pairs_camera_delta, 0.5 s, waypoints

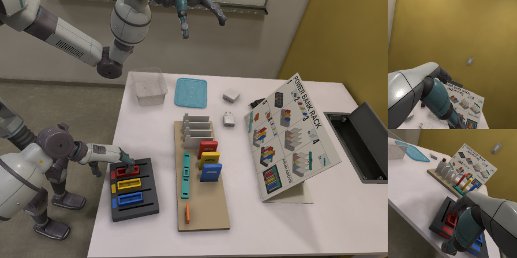R -298 152 921, -2 67 74, 97 -17 18, 84, tips 21 6 153, 33 109 155, 9 110 154. L 33 -343 830, 46 89 -2, -87 45 -22, 119, tips 21 14 152, 30 -130 154, 6 -130 154. Base. Camera 876, 10 -67 -74

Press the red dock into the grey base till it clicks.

R: position x=+0 y=-1 z=-4 rotation rx=-1.6 ry=-3.0 rz=+2.4 grip=-10 thumb thumb_x=+0 thumb_y=+7 thumb_z=+0 index index_x=+1 index_y=-5 index_z=+0 middle middle_x=+0 middle_y=-5 middle_z=+1 | L: position x=+4 y=+1 z=+1 rotation rx=+0.0 ry=-0.1 rz=+0.1 | base forward=+0 left=+0 turn_left=+0.0
